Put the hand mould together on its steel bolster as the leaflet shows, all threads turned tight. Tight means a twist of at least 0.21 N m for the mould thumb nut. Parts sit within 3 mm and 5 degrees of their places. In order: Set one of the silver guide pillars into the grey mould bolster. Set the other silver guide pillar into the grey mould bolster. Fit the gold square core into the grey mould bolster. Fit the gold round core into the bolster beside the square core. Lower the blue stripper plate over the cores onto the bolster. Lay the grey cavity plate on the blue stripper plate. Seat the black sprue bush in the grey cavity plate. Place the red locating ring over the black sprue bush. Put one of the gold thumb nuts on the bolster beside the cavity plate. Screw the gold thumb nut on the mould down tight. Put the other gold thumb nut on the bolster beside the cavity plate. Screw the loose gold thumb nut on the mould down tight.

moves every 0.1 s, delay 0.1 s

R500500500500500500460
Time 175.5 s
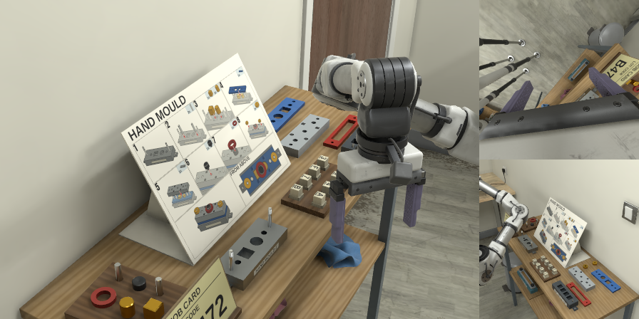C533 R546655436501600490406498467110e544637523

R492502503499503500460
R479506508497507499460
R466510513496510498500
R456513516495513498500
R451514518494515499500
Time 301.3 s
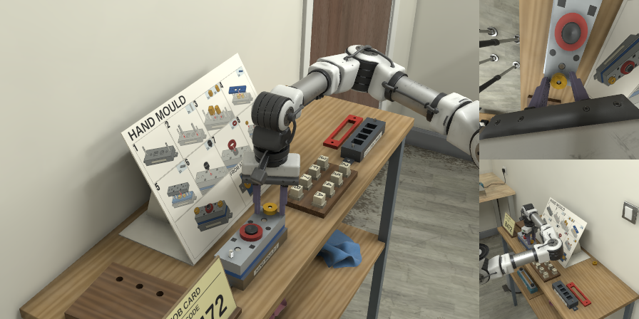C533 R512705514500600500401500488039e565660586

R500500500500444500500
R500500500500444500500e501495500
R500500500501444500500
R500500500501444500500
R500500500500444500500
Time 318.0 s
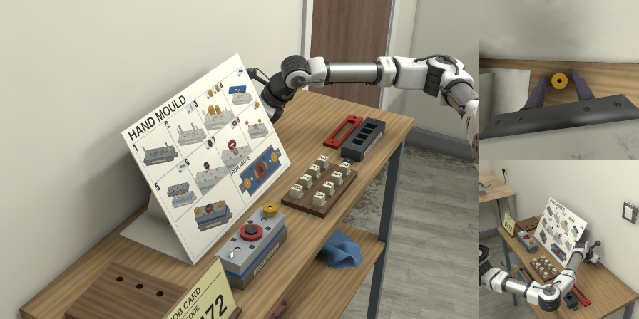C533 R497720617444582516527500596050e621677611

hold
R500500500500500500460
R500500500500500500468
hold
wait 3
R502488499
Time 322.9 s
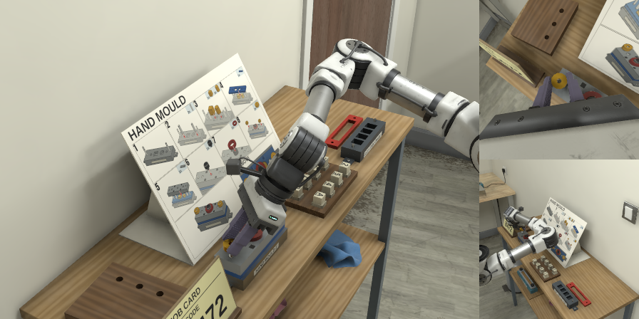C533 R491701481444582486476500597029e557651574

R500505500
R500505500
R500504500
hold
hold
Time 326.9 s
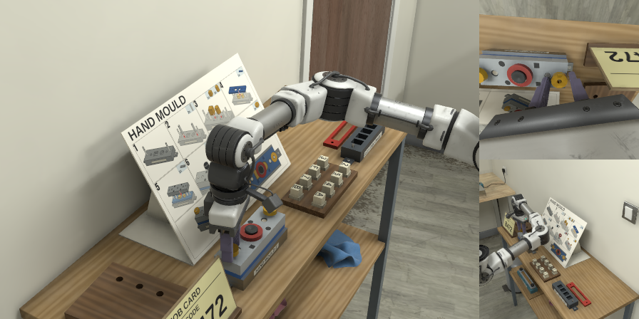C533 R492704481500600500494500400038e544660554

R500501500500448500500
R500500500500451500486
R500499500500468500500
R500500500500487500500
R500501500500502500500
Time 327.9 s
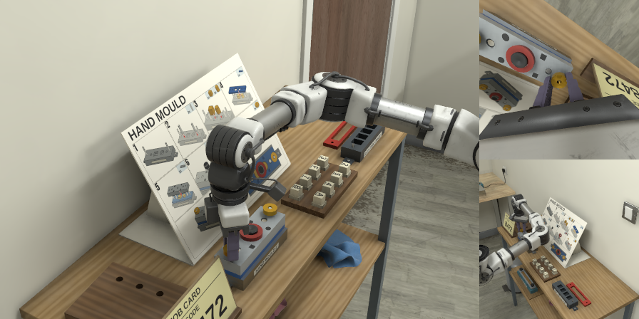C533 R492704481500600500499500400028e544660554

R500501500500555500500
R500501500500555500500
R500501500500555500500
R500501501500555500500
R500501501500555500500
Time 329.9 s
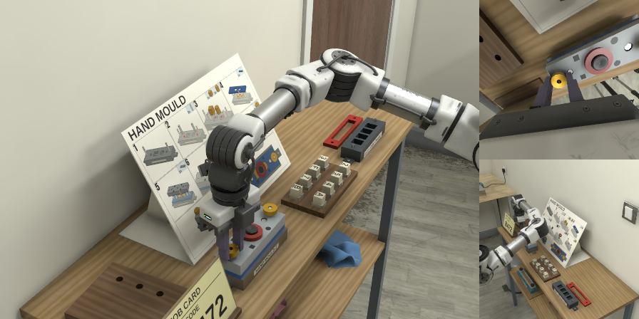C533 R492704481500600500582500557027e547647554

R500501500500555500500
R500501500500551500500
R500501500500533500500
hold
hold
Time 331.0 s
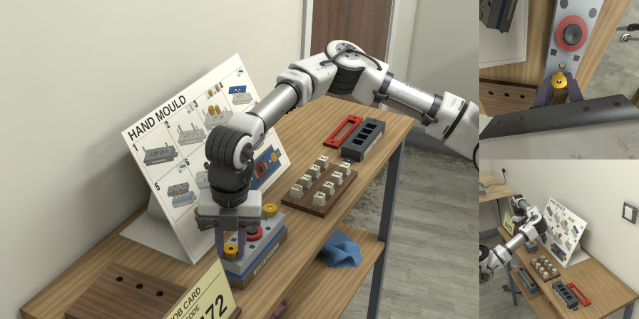C533 R492704481500600500600500510031e547644553

R500500500500444500500
R500500500500444500500
R500499500500444500500
R500500500500444500500
R500500500500444500500
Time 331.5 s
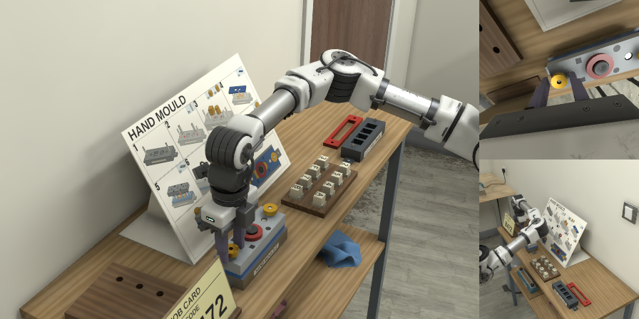C533 R492704481500600500542499591039e546649554

R500500500500445500500e498511502
R500500500499445500500
R499500500499444500500
R500500500500444500500
R500500500500444500500
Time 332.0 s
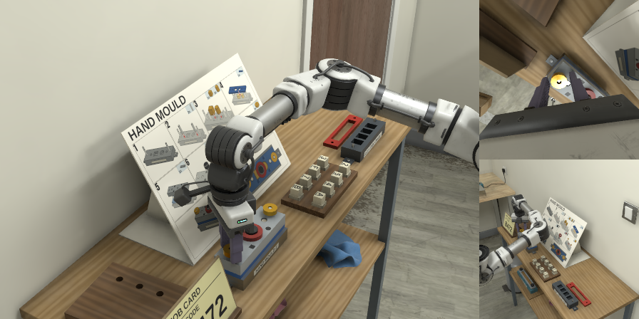C533 R492704481500600500443500582039e545654554

R500500500500444500500
R500500500500445500500
R500500500500445500500
R500500500500444500500
R500500500499444500500
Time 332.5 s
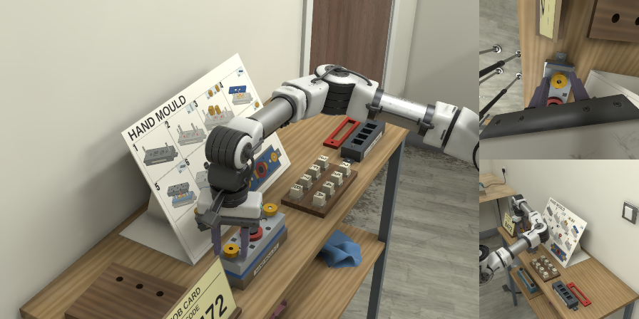C533 R492704481500600501400500493039e544657554

R500501500499444500500
R500501500500444500500
R500500500500444500500
R500500500500445500500
R500500500500445500500e499508500
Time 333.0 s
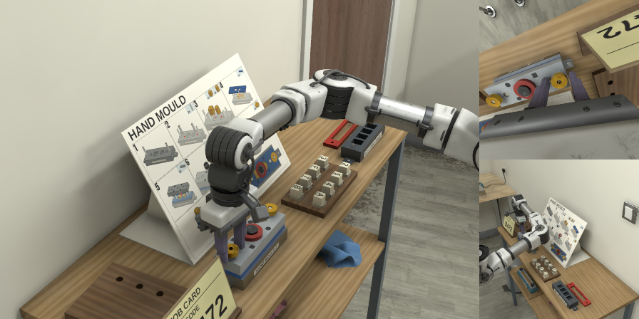C533 R492704481500600500455500411039e544659555

R500500500500444500500
R500500500500444500500
R500500500500448500485
R500500500500466500500
R500500500500489500500
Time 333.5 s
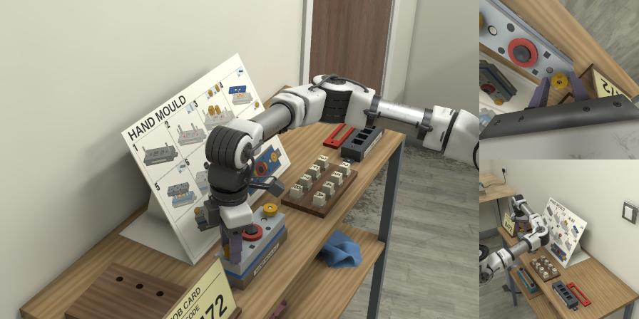C533 R492704481500600500549500413039e544662554

R500500500500519500500
R500500500500544500500
R500500500500555500500
R500500500500556500492
R500500501500556500500
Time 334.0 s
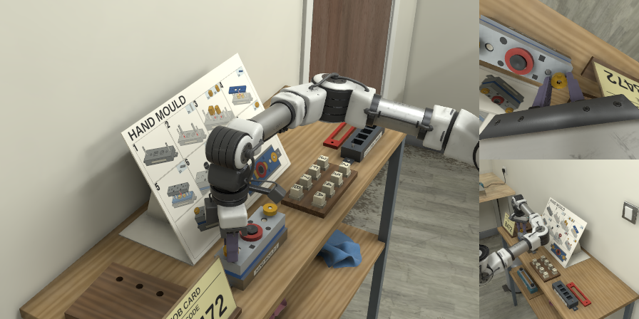C533 R492704481500600500493500400029e544660554

R500500501500556500500e500499500
R500500500500557500500
R500500500500557500500
R500500500500556500500
R500500500501556500500
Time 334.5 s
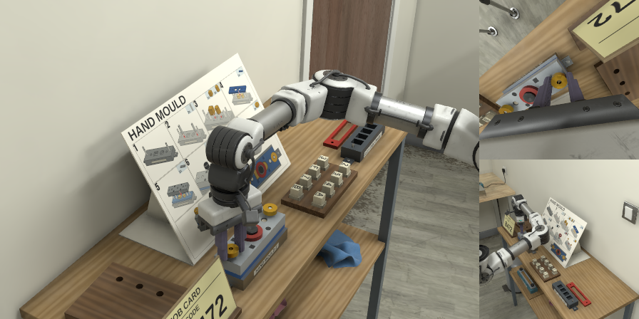C533 R492705481500600500410500456029e544658555

R500500501500556500500
R500500500500556500500
R500500500500557500500
R500500500500557500500
R500500500500556499500
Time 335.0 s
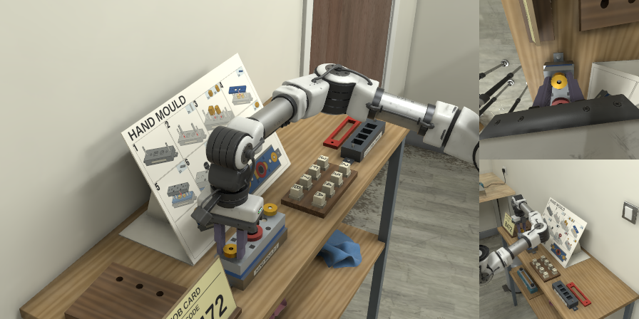C533 R492705481500600500417500556029e545655555

R500500500500556499500
R500500500500556500500e501495500
R500500500500556500500
R500500500500556500500
R500500500500557500500
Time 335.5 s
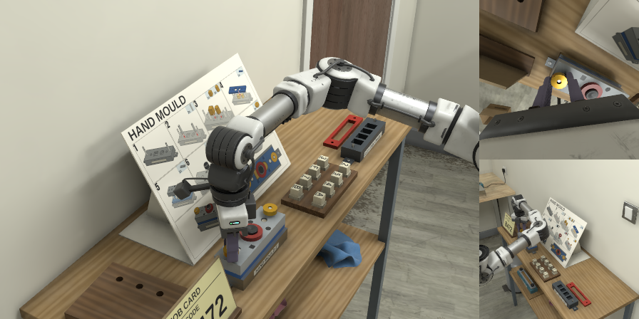C533 R492705481500600500506500600029e546651554

R500500500500557500500
R500500500500556500500
R500500500500556500500
R500500500500556500500
R500500500500556500500
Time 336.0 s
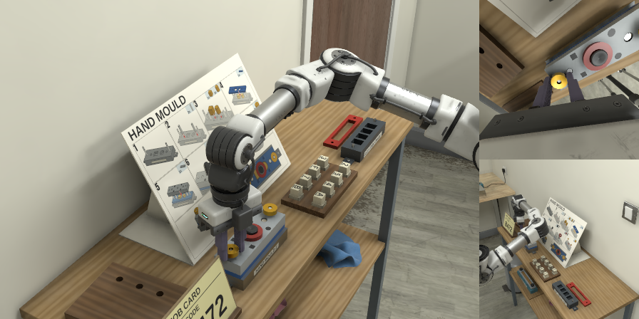C533 R492705481500600500589500545029e547646554

R500500500500553500500
R500500500500533499500
R500500500500512500500
R500500500500502500500
hold
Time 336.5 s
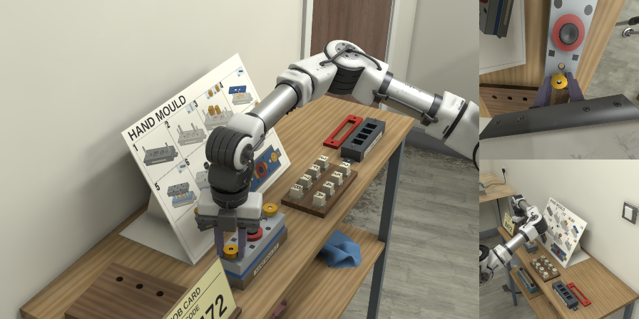C533 R492705481500600500599500486029e548643553

R500500500500500500510
R500500500500501500500
R500500500500499500500
R500500500500479500500e498507501
R500500500500457500500
R500500500500446500500
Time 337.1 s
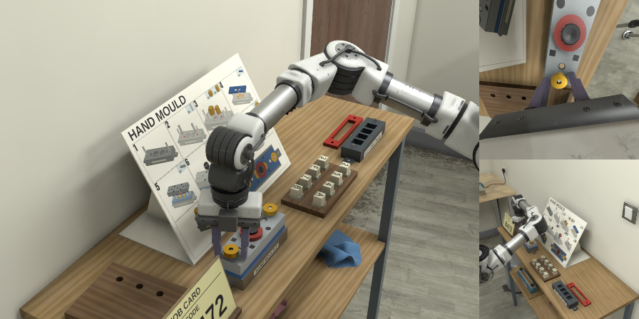C533 R492705481500600500600500506039e547645553

R500500500500444500500
R500500500500444500500
R500500500500444500500
R500500500500444500500
R500500500500443500500
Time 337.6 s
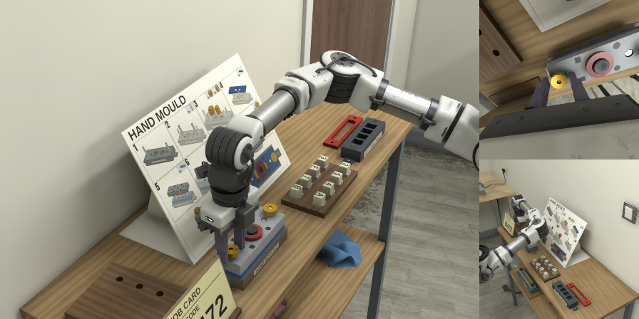C533 R492705481500600500545500589039e546650554

R500500500500443500500
R500500500500444500500
R500500500500444500500
R500500500500444500500
R500500500499444500500
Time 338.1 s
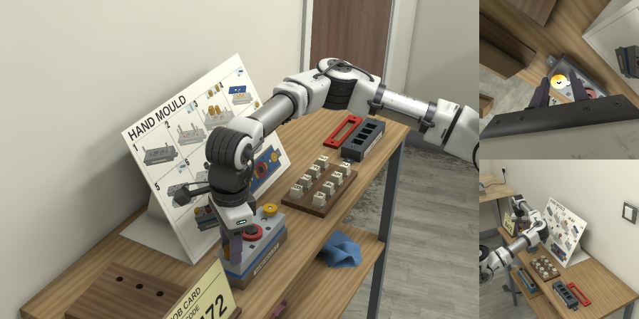C533 R492705481500600501445500584039e545654554

R500500500499444500500e498511501
R500500500500444500500
R500501500500443500500
R500500500500443500500
R500500500500444500500
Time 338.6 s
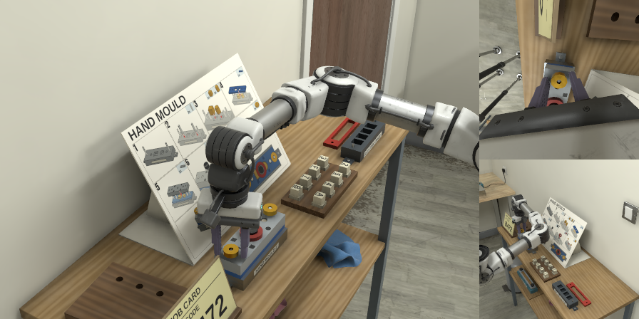C533 R492705481500600500400500495039e544658555

R500500500500444500500
R500500500500444500500
R500500500500444500500
R500500500500444500500
R500500500500444500500
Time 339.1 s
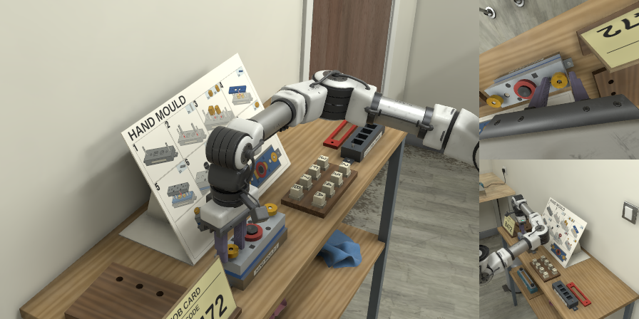C533 R492705481500600500454500411039e544660554

R500500500500443500500
R500500500500443500500
R500500500500447500485
R500500500500466500500
R500500500500489500500e499504499
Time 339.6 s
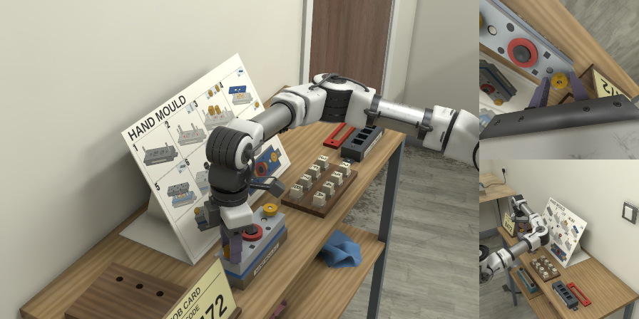C533 R492705481500600500549500413039e544661554

R500500500500519500500
R500500500500544500500
R500500500500555500500
R500500500500556500492
R500500501500556500500
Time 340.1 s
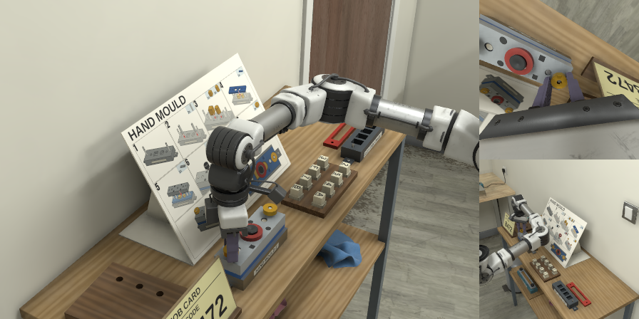C533 R492705481500600500494500400029e544661554

R500500501500557500500
R500500501500557500500
R500500500500556500500
R500500500500556500500e500499500
R500500500500556500500
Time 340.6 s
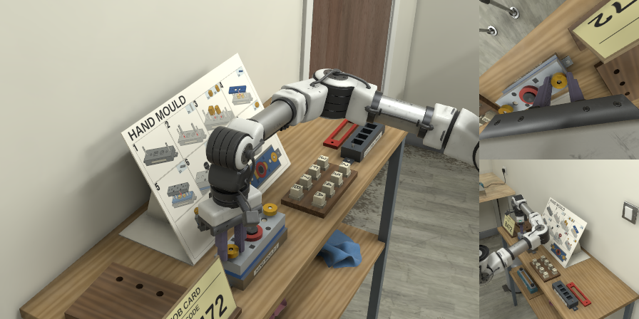C533 R492705481500600500411500455029e544658555

R500500501500556500500
R500500501500557500500
R500500501500557500500
R500500500500556500500
R500500500500556500500
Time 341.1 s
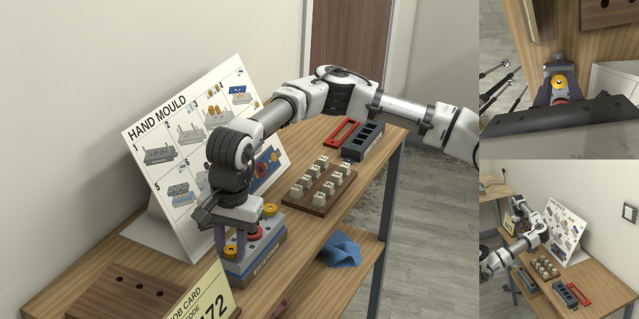C533 R492705481500600500417500555029e545655555

R500500500500556500500
R500500501500557500500
R500500500500557500500
R500500500500556500500
R500500500500556500500
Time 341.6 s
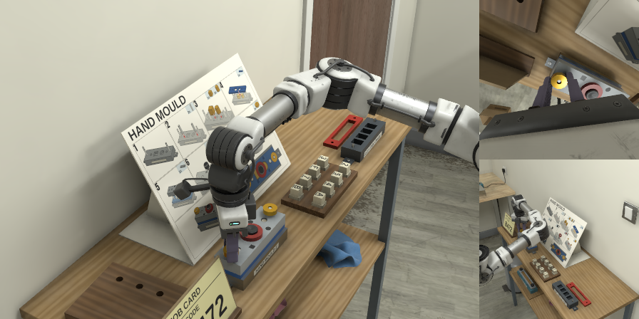C533 R492705481500600500506500600029e546651554

R500500500500556500500
R500500500500556500500
R500500500500556500500e501495499
R500500500500557500500
R500500500500557500500
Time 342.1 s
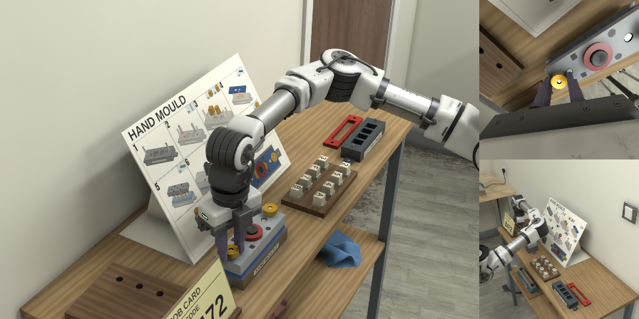C533 R492705481500600500589500545029e547647554

R500500500500552500500
R500500500500533500500
hold
R500500500500502500500
hold
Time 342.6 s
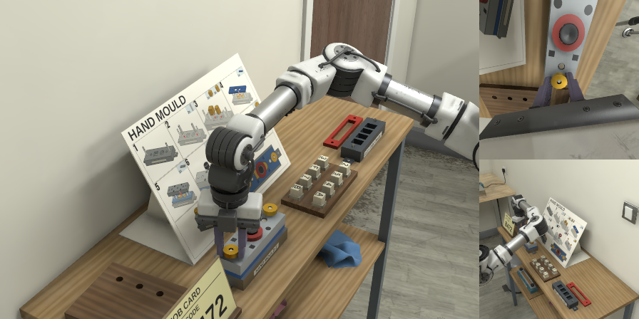C533 R492705481500600500599500486029e547644553

R500500500500500500510
R500500500500501500500
R500500500500499500500
R500500500500481500500
R500500500500460500500
R500501500500450500500
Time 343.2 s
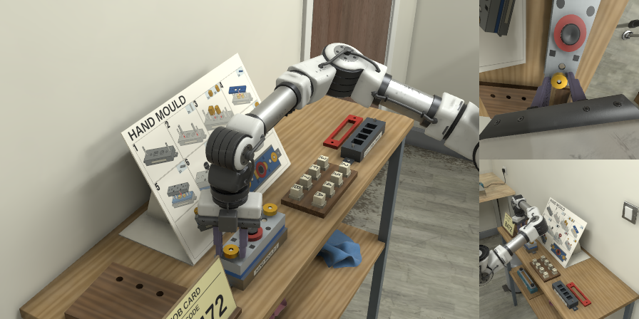C533 R492705481500600500600500505039e547646554

R500500500500448500500
R500500500500448500500
R500500500500448500500
R500500500500448500500
R500500500500447500500
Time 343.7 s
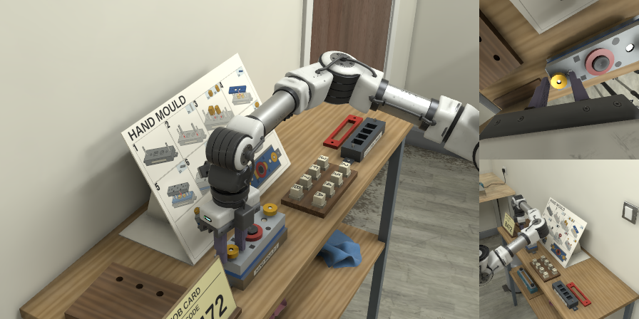C533 R492705481500600500553500585039e546650554

R500500500500447500500
R500500500500448500500
R500500500500448500500
R500500500500448500500
R500500500500448500500
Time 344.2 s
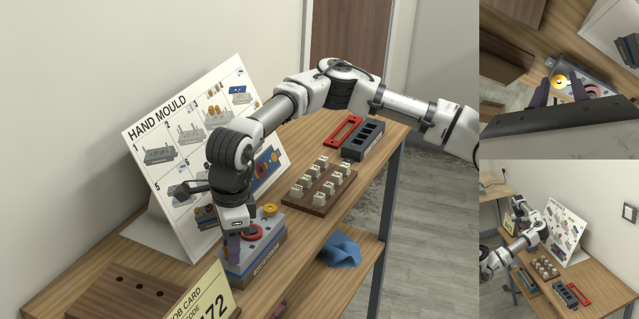C533 R492705481500600500460500592039e545654555

R500500500500448500500e498510500
R500500500500448500500
R500500500500448500500
R500500500500448500500
R500501500500448500500
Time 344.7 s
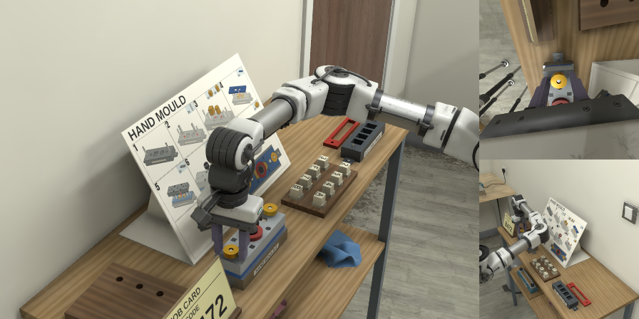C533 R492705481500600501402500519039e544657555

R500500500500447500500
R500500500500447500500
R500500500500448500500
R500500500500448499500
R500500500500448499500
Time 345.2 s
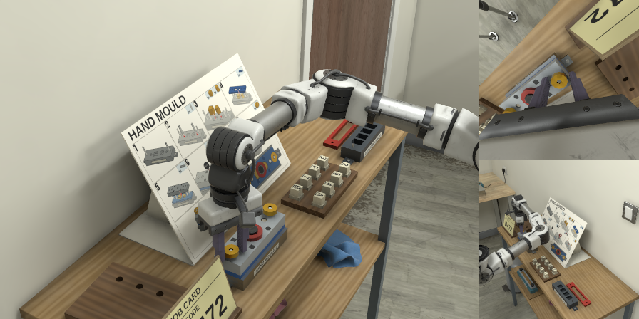C533 R492705481500600500429500429039e544659555

R500500500500448500500
R500500500500448500500
R500500500500448500500
R500500500500448500500
R500500500500451500485e500507501
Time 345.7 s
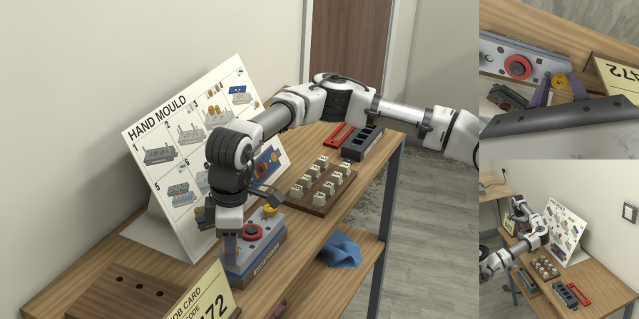C533 R492705481500600500518500402039e544661554

R500500500500468500500
R500500500500490500500
R500500500500519500500
R500500500500543500500
R500500500500554500500
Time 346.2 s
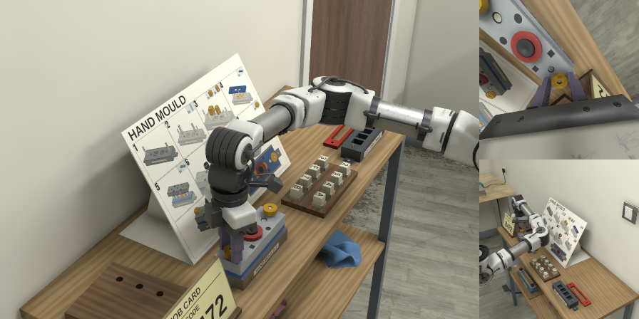C533 R492705481500600500535500406029e544662554

R500500500500556500500
R500500500500557500493
R500500501500557500504
R500500501500556500500
R500500501500556500500
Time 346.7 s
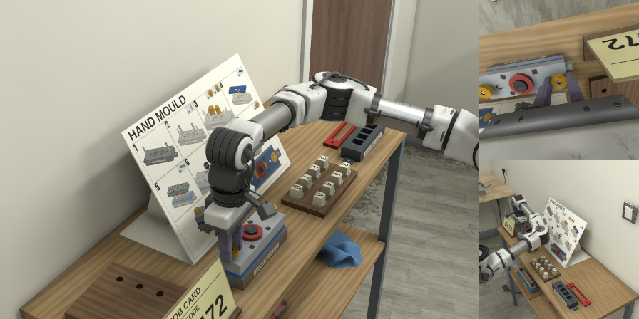C533 R492705481500600500436500423029e544659555

R500500500500556500500e500498500
R500500501500557500500
R500500501501557500500
R500500501501556500500
R500500501500556500500
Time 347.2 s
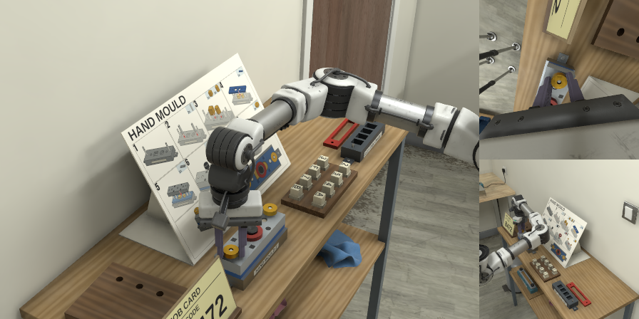C533 R492705481500600500401500516029e544657555

R500500501500556500500
R500500501500557500500
R500500501500557499500
R500500500500556499500
R500500500501556500500
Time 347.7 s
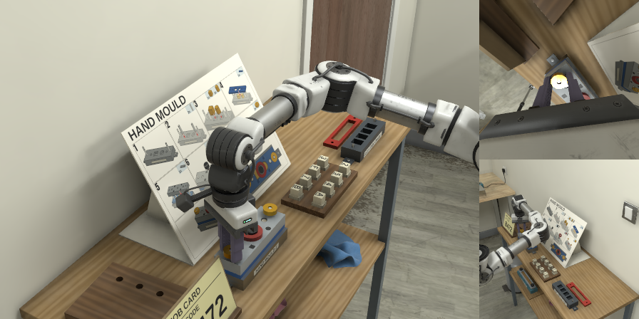C533 R492705481500600500465500594029e545653555

R500500500501556500500e501495499
R500500500500556500500
R500500500500557500500
R500500500500557500500
R500500500500556500500
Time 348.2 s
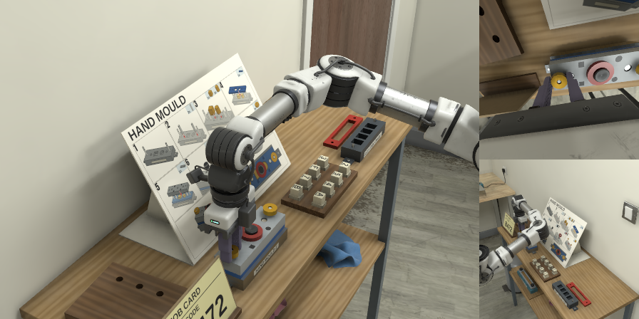C533 R492705481500600500563500577029e546649554

R500500500500556500500
R500500500500556500500
R500500500500553500500
R500500500500533500500
R500500500500512500500
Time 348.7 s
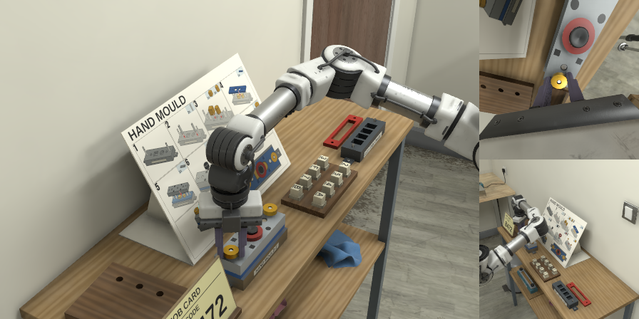C533 R492705481500600500600500490028e547644554

hold
hold
R500500500500501500511
R500500500500499500500
R500500500500481500500
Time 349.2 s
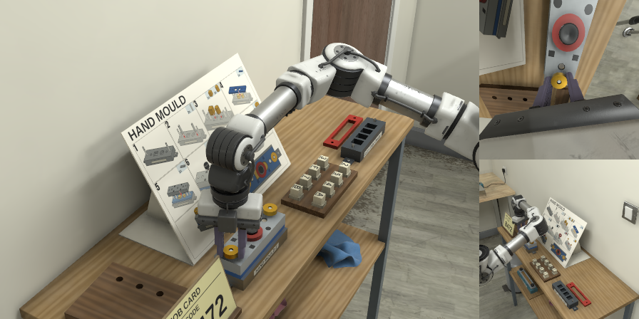C533 R492705481500600500599500486028e547644554

R500500500500460500500
R500500500500450500500
R500500500500448500500
R500500500500448500500
R500500500500448500500e497512501
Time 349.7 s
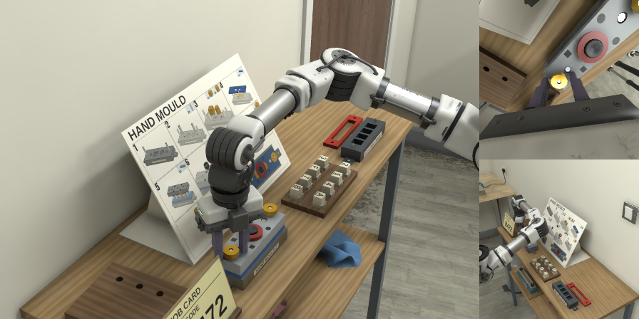C533 R492705481500600500581500559039e546649554

R500500500500447500500
R500501500500447500500
R500500500500448500500
R500500500500448500500
R500500500500448500500
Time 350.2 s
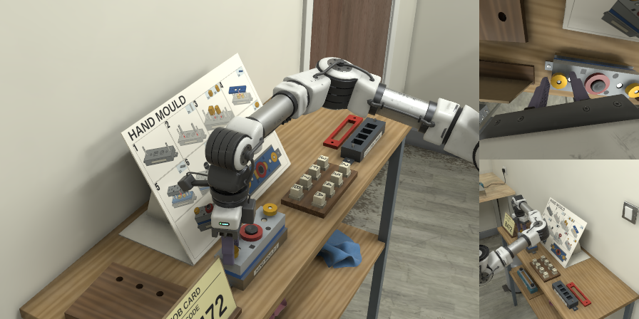C533 R492705481501600500497500600039e545653554

R500500500500448500500
R500500500500448500500
R500500500499448500500
R500500500499448500500
R500500500500448500500
